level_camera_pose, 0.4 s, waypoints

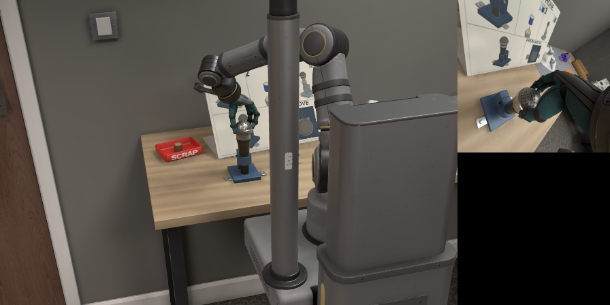R 13 548 1359, 0 100 0, 76 0 65, 44, tips 12 11 104, 19 68 105, 3 67 105. Base. Camera 706, -2 42 91, 100 5 0
R503637590500600500576500565044t500500500i500500500m500500500 B500500500

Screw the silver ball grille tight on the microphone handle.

R503637590500600500583500555029t502533490i498478495m500486497
